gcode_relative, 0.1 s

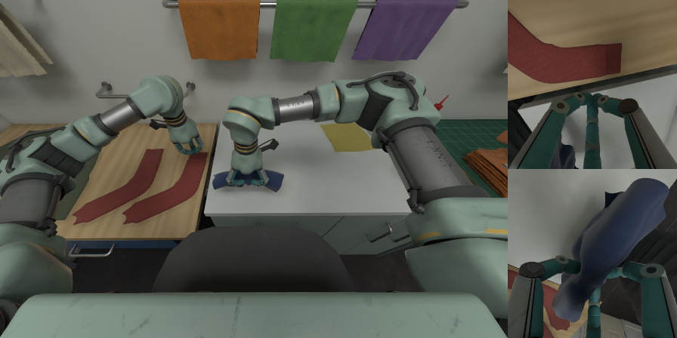R 413 18 519, 1 -1 -100, -100 1 -1, 30, tips 0 -26 135, 17 14 132, -17 14 132. L 540 220 528, 17 -1 -99, 92 36 15, 0, tips 0 8 146, 7 -4 147, -7 -4 147. Base. Head 0 52. Camera 102 1 973, 62 0 -79, 0 -100 0

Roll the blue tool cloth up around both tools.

T1 G91 G1 X-2.6 Y0.0 Z-0.5 A0.0 B0.0 C0.0 S15.5
